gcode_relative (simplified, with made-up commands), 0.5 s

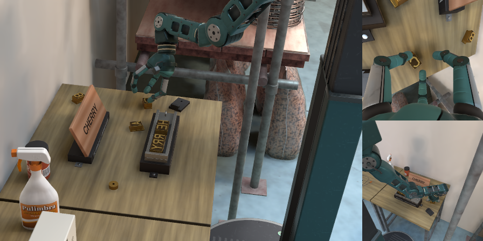R 461 -207 800, 44 17 -88, 72 -65 23, 51, tips 0 -34 152, 29 17 152, -29 17 152. Camera 227 1406 1791, 5 -83 -56, -99 -11 6

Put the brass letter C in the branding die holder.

G91 G1 X-0.2 Y0.8 Z-18.8 A-0.2 B-0.1 C0.0 S51.0
